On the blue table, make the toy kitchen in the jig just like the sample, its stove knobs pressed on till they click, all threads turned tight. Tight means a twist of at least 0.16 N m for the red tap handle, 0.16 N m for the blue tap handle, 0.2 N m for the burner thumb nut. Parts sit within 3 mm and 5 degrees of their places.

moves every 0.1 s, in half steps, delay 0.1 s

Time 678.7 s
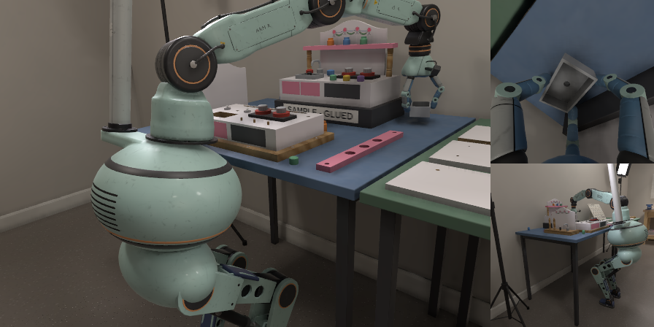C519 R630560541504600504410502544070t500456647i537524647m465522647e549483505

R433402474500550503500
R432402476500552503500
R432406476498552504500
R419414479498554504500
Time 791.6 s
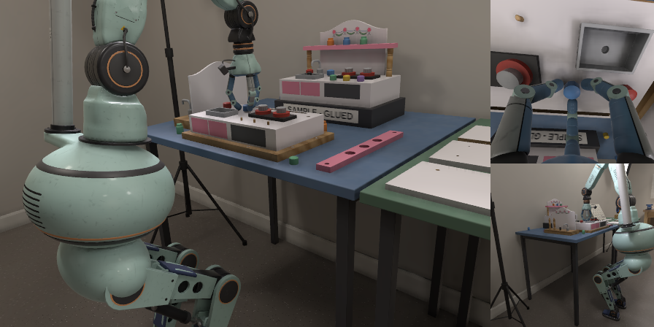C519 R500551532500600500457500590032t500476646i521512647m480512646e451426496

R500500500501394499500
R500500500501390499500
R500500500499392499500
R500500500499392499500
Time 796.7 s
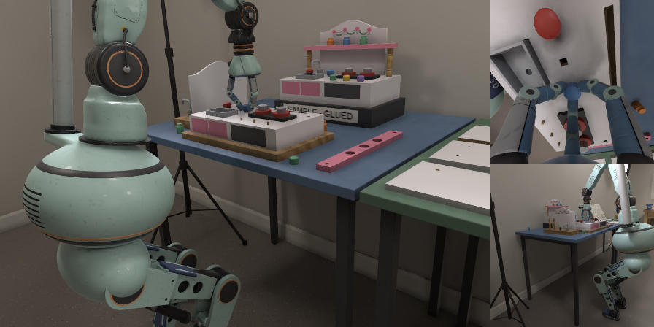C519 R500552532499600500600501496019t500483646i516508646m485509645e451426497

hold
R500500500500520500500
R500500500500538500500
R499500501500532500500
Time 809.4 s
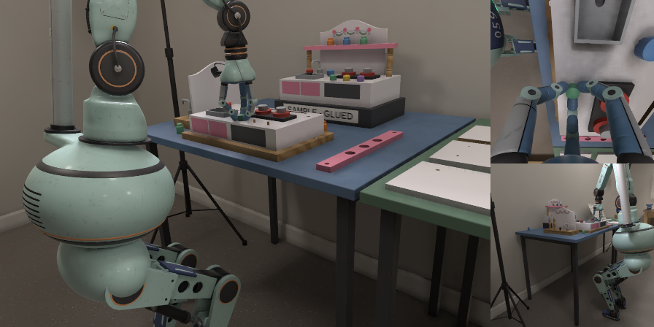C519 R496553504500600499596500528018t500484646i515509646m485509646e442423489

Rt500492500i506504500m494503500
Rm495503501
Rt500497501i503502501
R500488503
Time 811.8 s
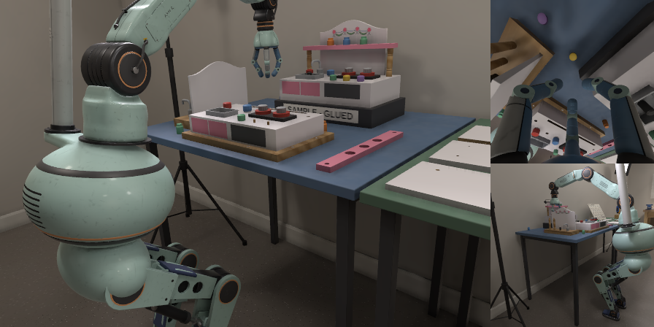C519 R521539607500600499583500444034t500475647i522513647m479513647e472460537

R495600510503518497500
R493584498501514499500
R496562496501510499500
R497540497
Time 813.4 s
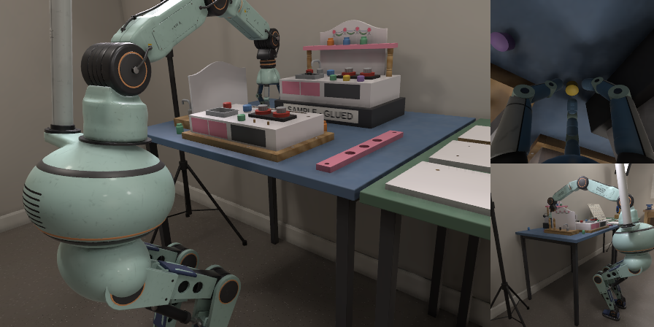C519 R521570611500600500572500430034t500475647i522513647m479513647e476474544

hold
hold
Rt500506500i495497500m504497500
hold
Rt500506500i495497500m504497500
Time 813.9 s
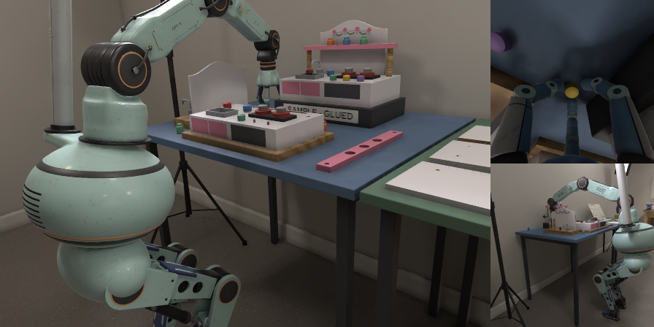C519 R521571611500600500572500430030t500478647i520512647m480511647e476475544

Rt500506500i495497500m505498500
Rt500505500i495497500m505498500
Rt500506500i495497500m505498500
Rt500504498i494497497m505497497
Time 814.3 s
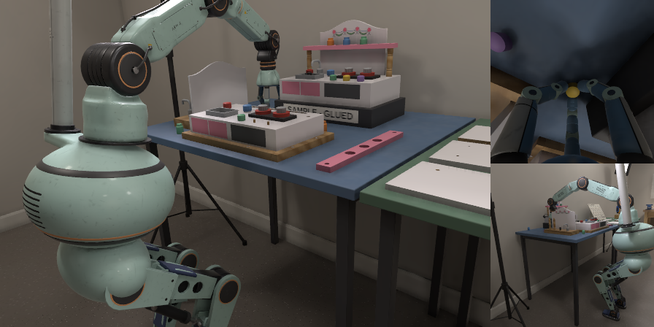C519 R521571611500600500572500430019t500484647i516509648m484509647e476475544

Rt500512493i484491490m515491490
Rt500520488i475485482m525485483
Rt500522487i473484480m526484481
R500496500
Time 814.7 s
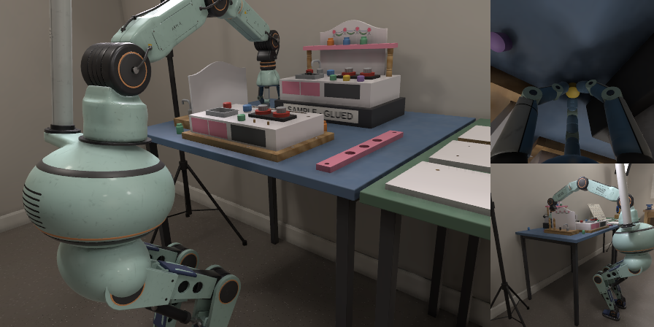C519 R521571611500600500572500430015t500485646i514508646m486508646e476475544

R499476501t500521488
R497448500500504500500i474485481m525485482
R493416498500510500500
R489392494499514501500
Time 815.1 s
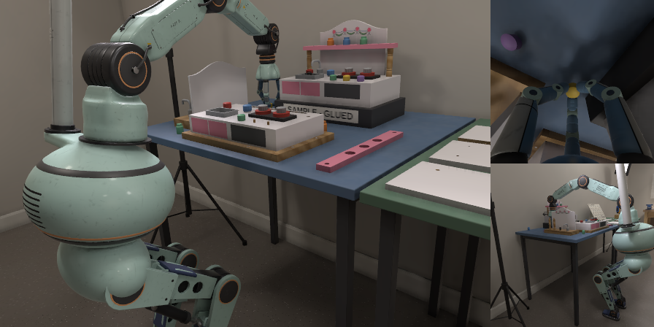C519 R521563611500600500570500429015t500486646i514508646m486508646e475472543

R487382474499518501500
R488392448500522500500
R487424414500522500500
R488454386499520501500
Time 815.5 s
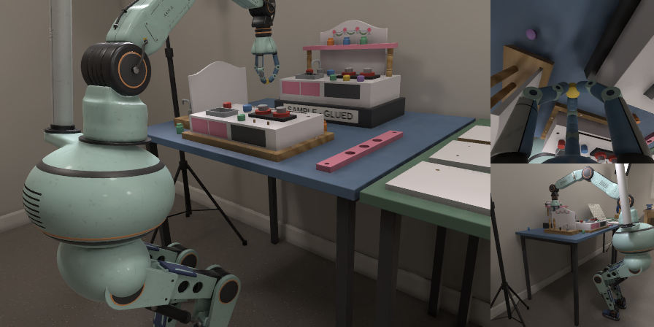C519 R518540603500600501559501419015t500486646i514508646m486508646e471457535

R490472374499518501500
R491478368499518501500
R491482368499518501500
R491482368499518501500
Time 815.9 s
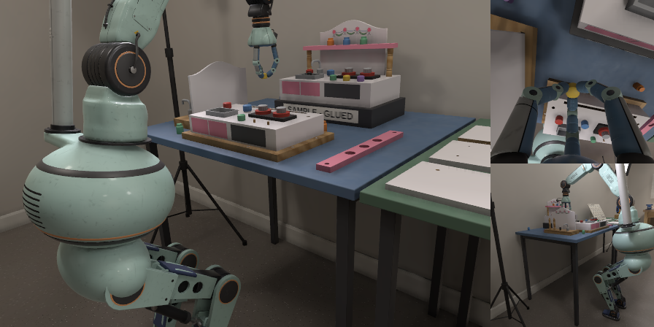C519 R516533575500600501547501412015t500486646i514508646m486508646e464439517

R492484372499518501500
R492486372497518500500
R489492372497518500500
R486500369497520500500
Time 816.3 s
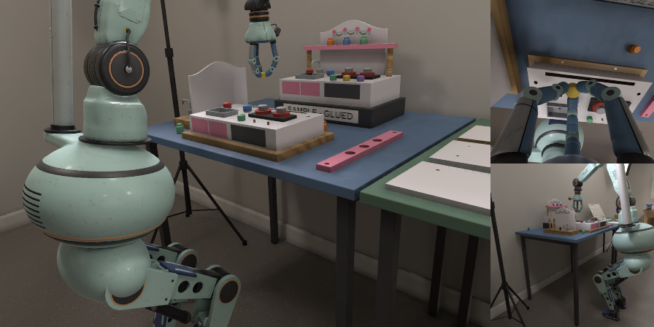C519 R513530547500600502534501406015t500486646i514508646m486508646e454428500

R485516370497522503500i473486482
R483530375499524501500
R483542380497522500500
R480550383497522500500
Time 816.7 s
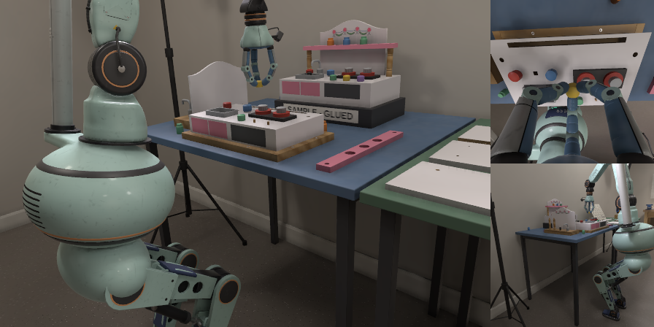C519 R510534520500600502518502402015t500486646i514508646m486508646e444423490

R481550393497522500500
R484542411497518500500
R489536437497514500500
R492530459497508500500
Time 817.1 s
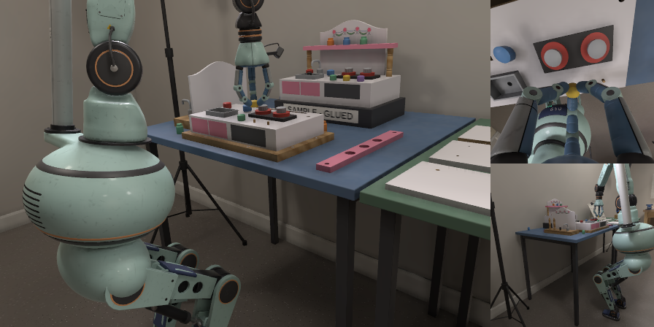C519 R505544498500600502503502400015t500486646i514508646m486508646e441423488

R497524479
R500516494
R500510500
R500508500i473486481m524484482
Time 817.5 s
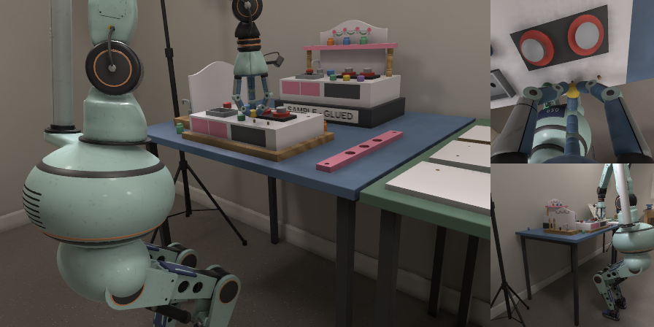C519 R505548495500600501501501400015t500486646i514508646m486508646e444423489

hold
R501502501
R501502501
R500502500500502500500
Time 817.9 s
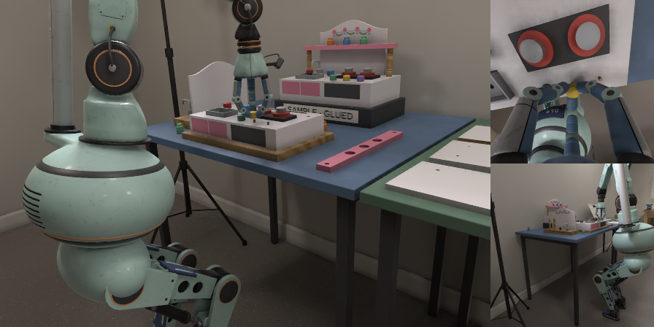C519 R505549495500600501501501400015t500486646i514508646m486508646e445423489

hold
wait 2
Rt500526483i468482474m530482476
R501502501t500527482i467482473m532481474
R501504501
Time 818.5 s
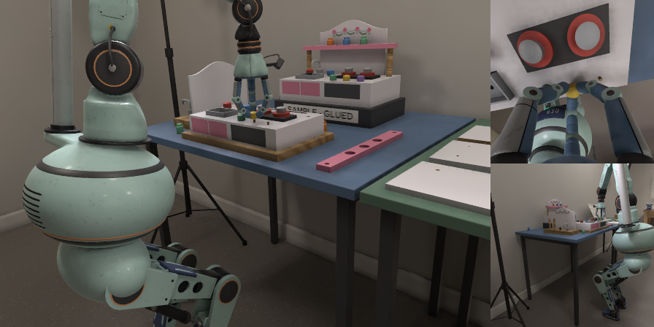C519 R505549495500600501500501400015t500486646i513508646m486508646e445423489

R501504501i467481473
R500504500
R500504500
R500504500
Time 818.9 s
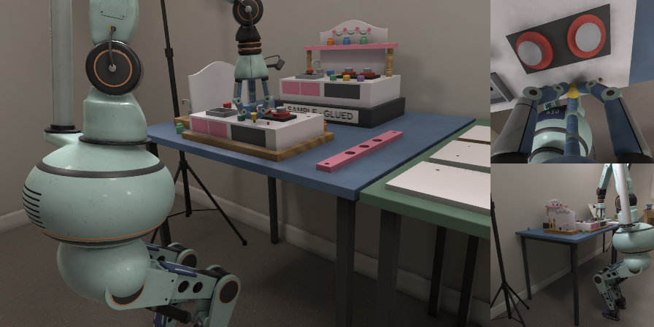C519 R505550495500600501500501400014t500486645i513508646m486508646e446424489

R500504500
R500506500
R500510500
R499510499
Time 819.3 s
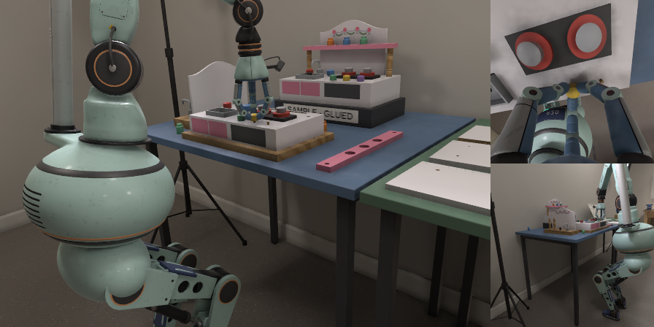C519 R505551495500600501500501400014t500486645i513508646m486508646e447424489

R499508499
R500500500
hold
hold
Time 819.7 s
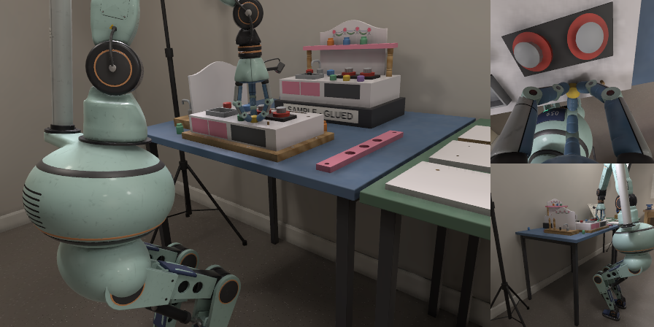C519 R505552495500600501500501400014t500486645i513508646m486508646e447424489

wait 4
R499502499
R499506499
R500510500
R500514500
R499516499
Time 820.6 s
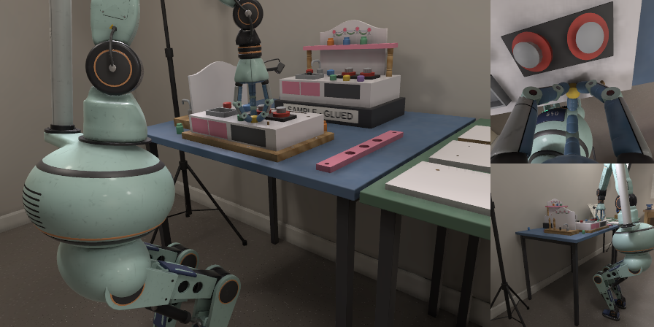C519 R505552495500600501500501400014t500486645i513508646m486508645e448424490

R499516499
R499516499500500500500
hold
hold
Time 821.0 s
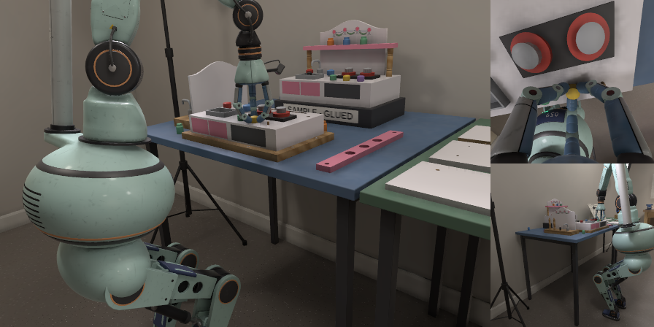C519 R505553495501600501500501400014t500486645i513508645m486508645e448424490

R500500500500500500500
hold
hold
hold
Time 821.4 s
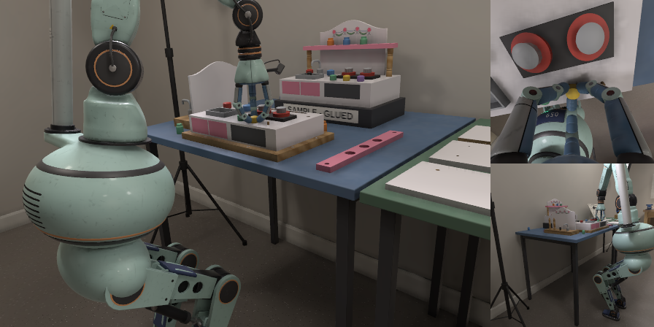C519 R505553495501600501500501400015t500486645i513509646m486508646e448424490

hold
R500500500
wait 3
Rt500518490i477486485m523487485
Rt500504498i494496497m506497497
Rt500498500i501501500m499501500
Rt500497500i503502500m497501500
Rt500494500i505503500m495503500
Rt500491500i507503500m494504500
Rt500493501
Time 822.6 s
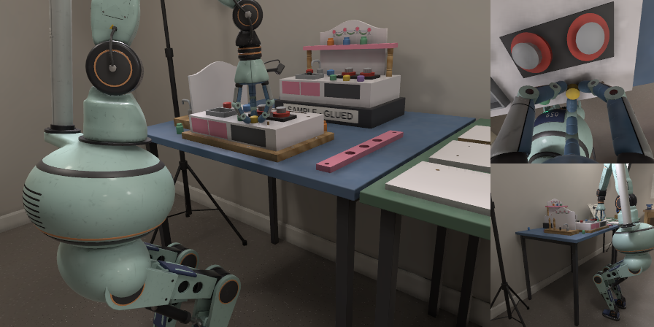C519 R505553495501600501500501400024t500481646i517511646m482510646e448424490

Rm498502501
R500494500
R499480501500498500500
R498464515500492500500
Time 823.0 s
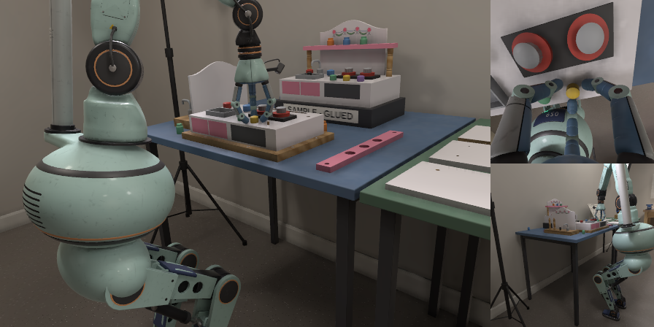C519 R505552495501600501500501400034t500475647i522513646m478513647e448424490

R496450552500478500500
R496442588499466501500
R495446607499458501500
R494450619500452500500
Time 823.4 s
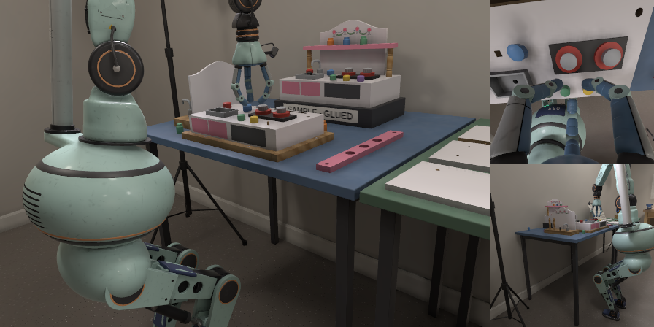C519 R504541509501600500519500402034t500475647i522513646m478513647e441423488

R494454619501452501500
R493452623501452501500
R494454624501452501500
R496456623501452501500
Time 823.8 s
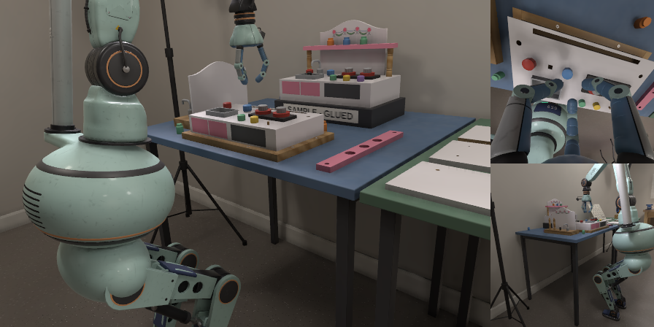C519 R503531535501600499553499415034t500475647i522513646m478513647e442423490

R500462622501454501500
R505472625503458500500
R515484630503462500500
R524496627501468501500
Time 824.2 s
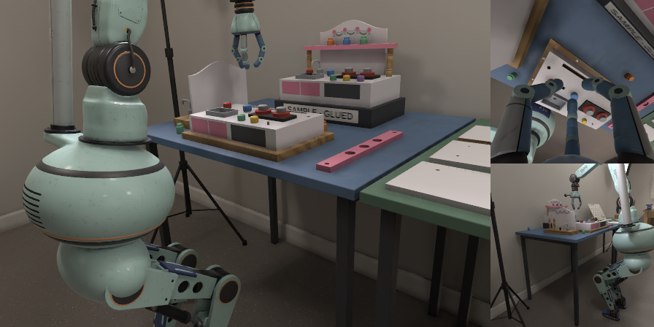C519 R504523562501600499578499437034t500475647i522513646m478513647e449427499

R531508626501472501500
R535516628503474500500
R537518623503476500500
R535520622501478499500
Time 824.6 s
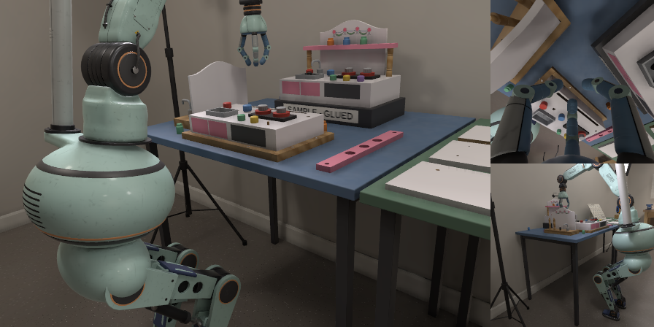C519 R511525589500600499589499455034t500475647i522513646m478513647e461438518

R531528623501478499500
R523542620503480500500
R503566608503484500500
R483586588501488499500
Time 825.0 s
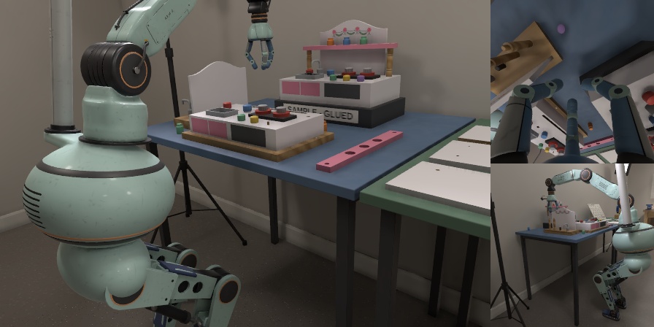C519 R516532615500600499595500469034t500475647i522513646m478513647e470461539

R464602568
R455608552
R457594539
R465580532
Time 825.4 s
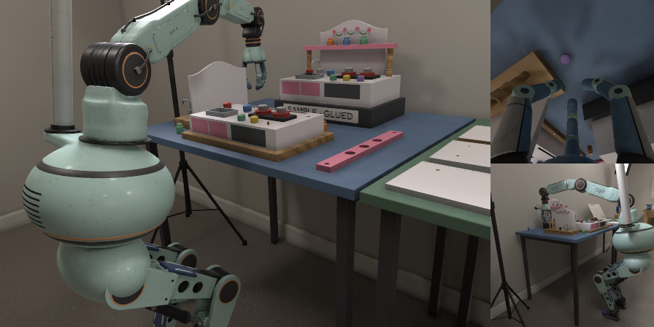C519 R508553629500600499596499473034t500475647i522513646m478513647e469479551

R476560522
R484542515
R493522507
R499510501
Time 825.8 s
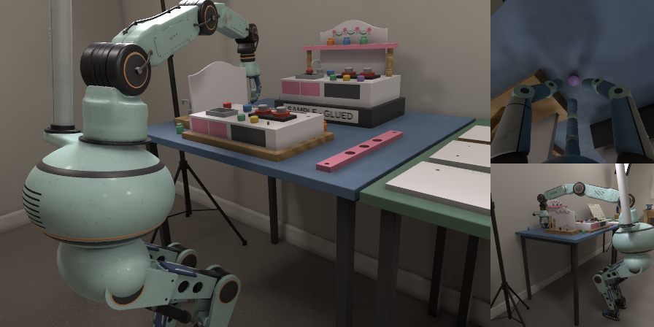C519 R503565633501600499596499473034t500475647i522513646m478513647e467486555

R501506499
R501504499
hold
hold
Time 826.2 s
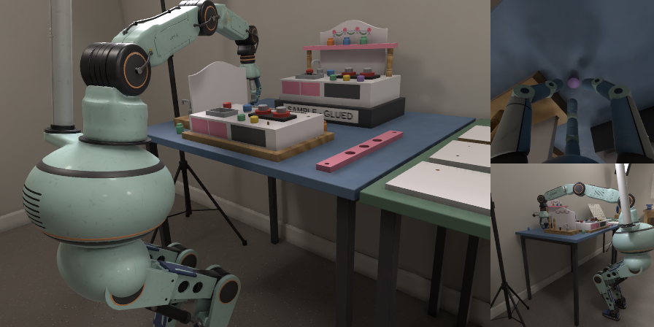C519 R503566633501600500596499473034t500475647i522513646m478513647e467487555

hold
R501514504
R502526509501500501500
R503528506
R501520501
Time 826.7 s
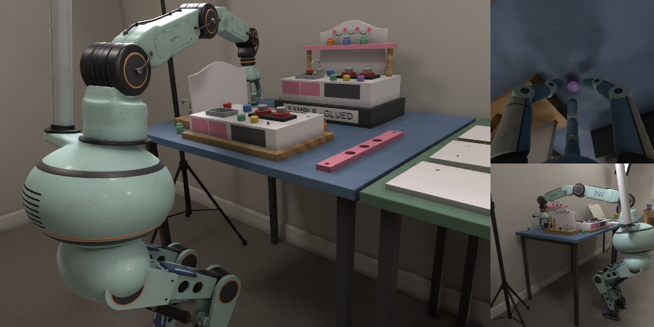C519 R503569634500600500596500473034t500475647i522513646m478513647e467490556

R500512500
hold
hold
hold
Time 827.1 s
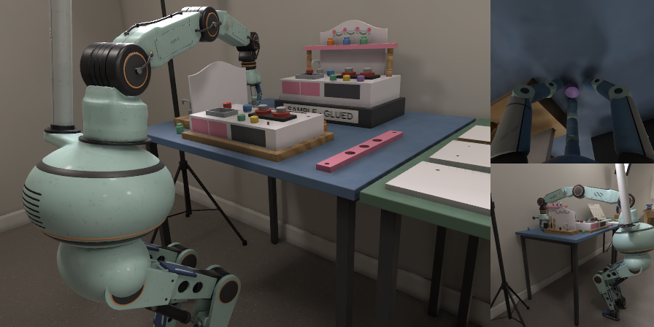C519 R504572634500600500596500473034t500475647i522513646m478513647e467491556

Rt500505500i497498500m505497500
hold
Rt500505500i497498501m505497500
Rt500505500i496498500m505497500
Rt500505500i496498500m505497500
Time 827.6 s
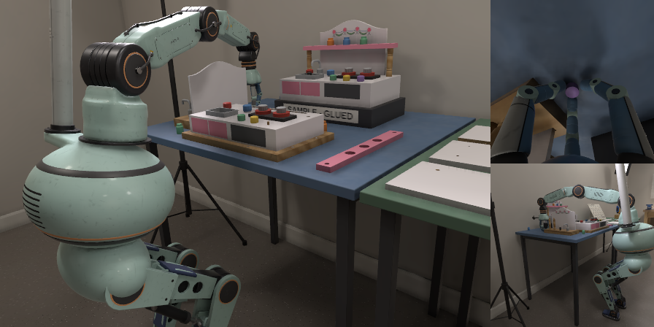C519 R504572634500600500596500473025t500480647i519511647m483510647e467491556

Rt500505500i495497500m505497500
Rt500503500i498499500m503498500
Rt500508496i490494495m511494494
Rt500516491i480488487m521488486
Rt500522486i473484480m528484478
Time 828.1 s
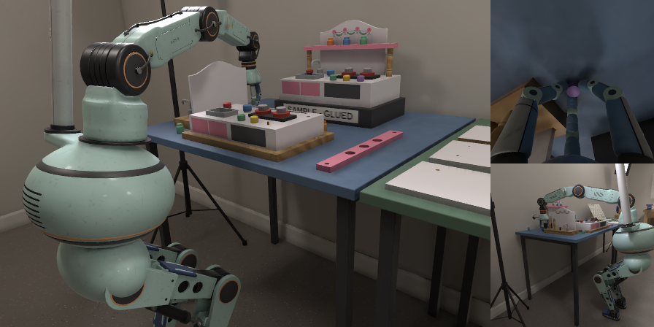C519 R504572634500600500596500473018t500484647i517510647m487508648e467491556

R500488500t500521488i473485481m526484480
R500466497500498500500t500520488
R500438492500494500500m525485481
R502410482499490501500
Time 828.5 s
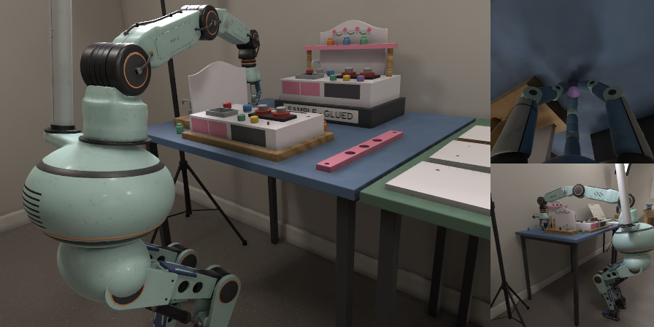C519 R504568634500600501596500473015t500486646i516509646m488507646e467489556

R505392476499488501500
R504382475500486500500
R503380473500484500500
R504376469500482500500
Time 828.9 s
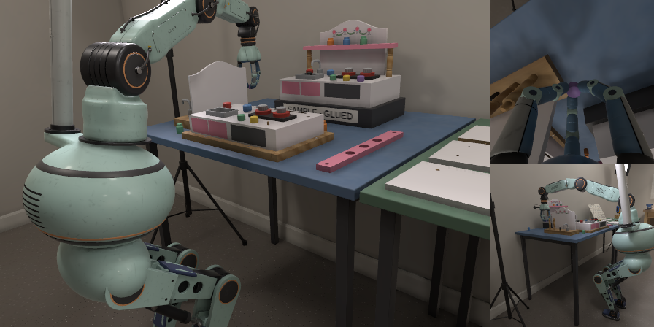C519 R504546629500600501598500482015t500486646i515509646m488507646e467476551

R505390455499484501500
R506406432497484500500
R507430407497484500500
R505462387500486500500
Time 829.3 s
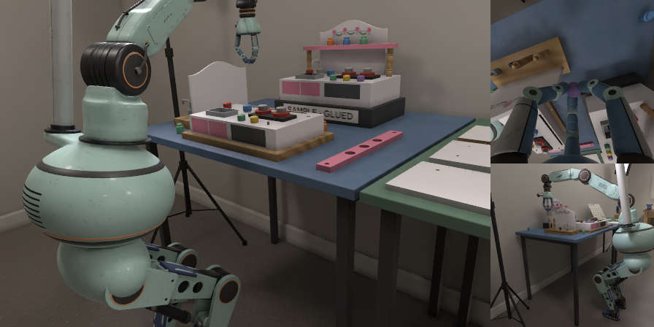C519 R506522619500600501600500495015t500486646i515509646m488507646e465461542

R504490380500488500500
R504502377499490501500
R504506377499492501500
R503506378497492500500
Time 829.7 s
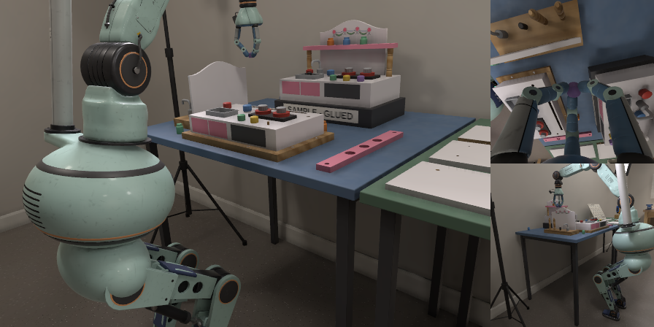C519 R507518593500600501600500505015t500486646i515509646m488507646e460439520

R504506377497490500500
R506508376499490501500
R506508376499490501500
R506506376497490500500
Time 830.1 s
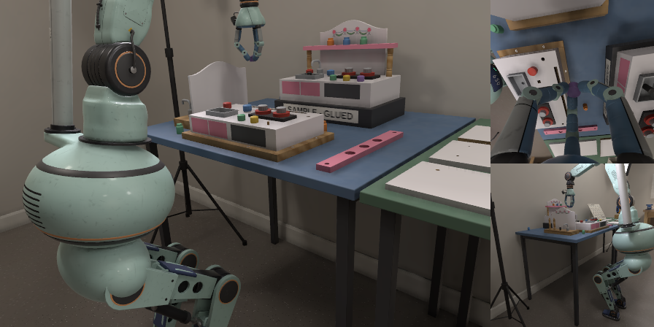C519 R507519566500600501599500512015t500486646i515510646m488507646e453429503

R504510377497490500500i474483481m526486481
R507516377497490500500
R508524379497492500500
R513532383497492500500
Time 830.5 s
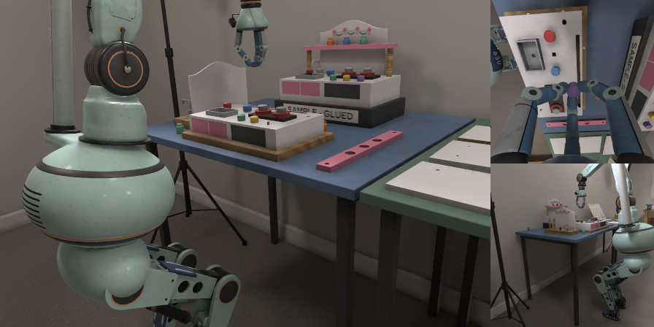C519 R508521539499600501598500519015t500486646i516509646m488507646e444424491

R514544385497492500500
R515552389497492500500
R516556393499492499500t500519489i472487481m524484482
R518558395499492499500
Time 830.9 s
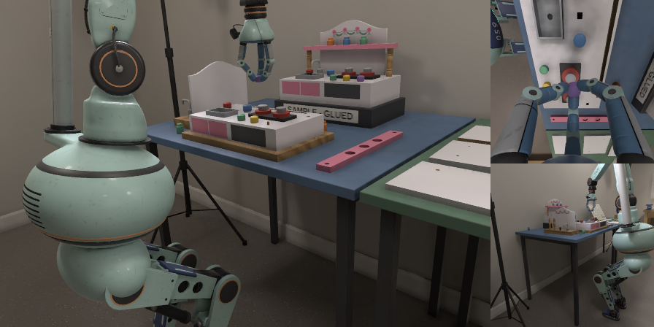C519 R510531513499600501597501525015t500486646i517507646m489509646e440422488

R515556397497494500500
R514548411497494500500
R512540433
R508534455497498500500
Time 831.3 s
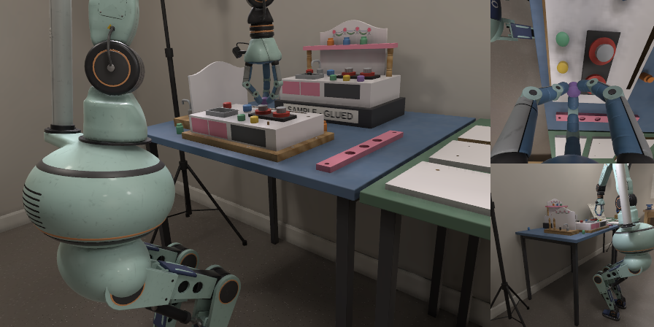C519 R513542492499600501595500530015t500486646i516508646m489508646e446424489

R507526475
R503518492t501517491i474489484m521485485
R501514499t501513493i479491488m516487489
R500508500t501513493i479491488
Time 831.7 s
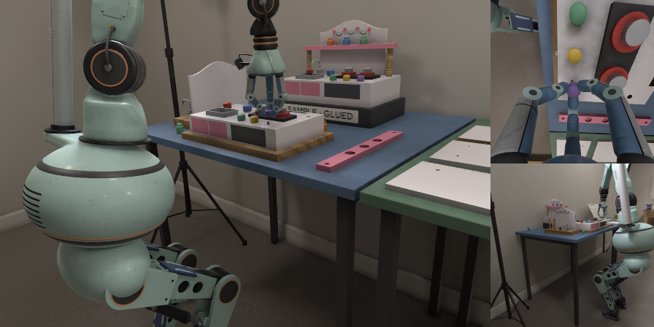C519 R514548485499600501595501531015t500486646i516508646m489508646e452425489

R500506500t501513493
Rt501514493m517489489
hold
R500502500i481488488m519491489
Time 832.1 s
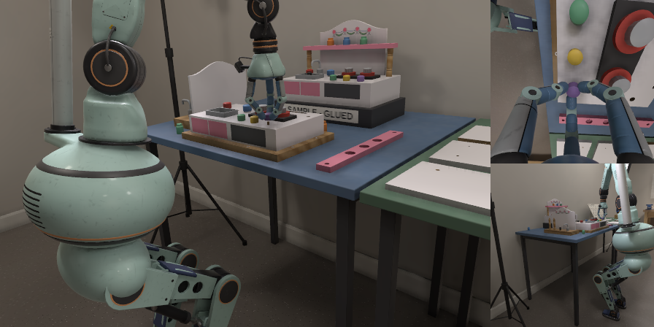C519 R514549485499600500595501531015t500485646i515510646m487505646e453425489

Rt501515492i482485487m519493489
hold
Rt501516491i482484486m521493488
Ri481483486
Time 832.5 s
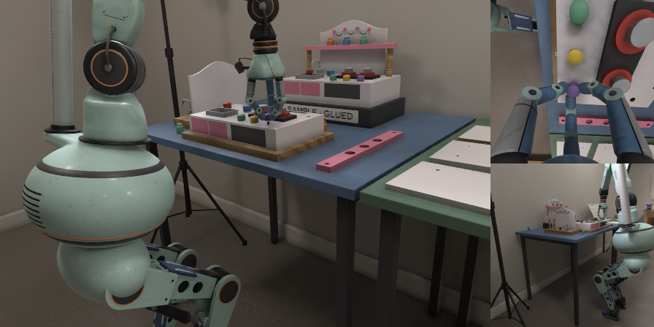C519 R514550486499600500595501531015t500485646i514512646m487504646e453425489

Rt501517491m522493487
Rt501521488i475479480m527490482
R501502499503500500500t501523486i473478478m528489480
R500502497t501524485i472478476m529488479
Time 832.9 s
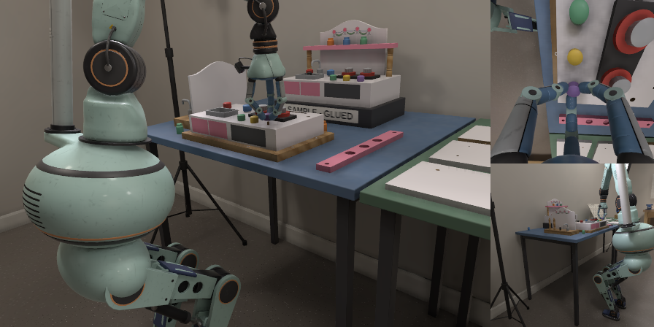C519 R514550486499600500595501531014t500485646i515511646m488505645e453425489

R500504497i471477476
R500504500t501525485i471477475m530488478
R500504500t501525484i470476474
R500504500
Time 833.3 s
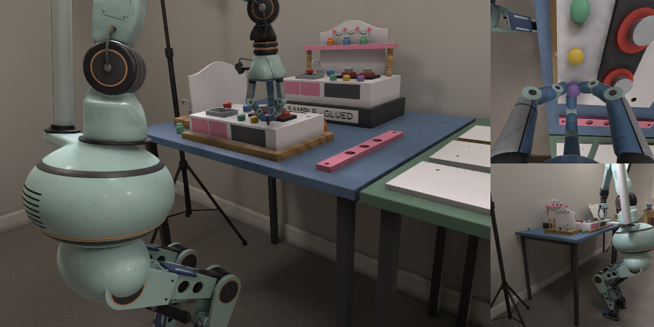C519 R514550485499600501595500531014t500485646i515511646m489505645e453425488

R500504500t501526483i469476472m531488476
R501506501
R501508501i469475472
R500508500m531488477
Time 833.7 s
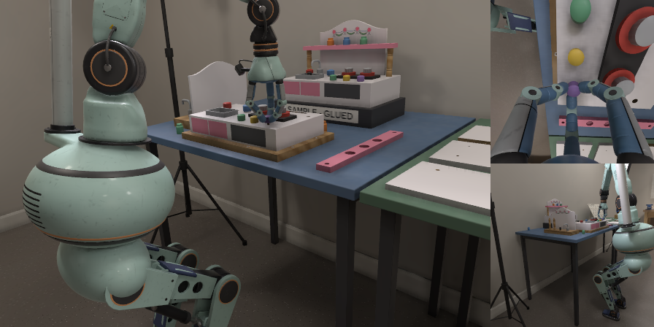C519 R514551485499600501595501531013t500485645i515510646m489505645e454426489

R500508500
hold
R500500500
Rt501526483i469476472m530488478
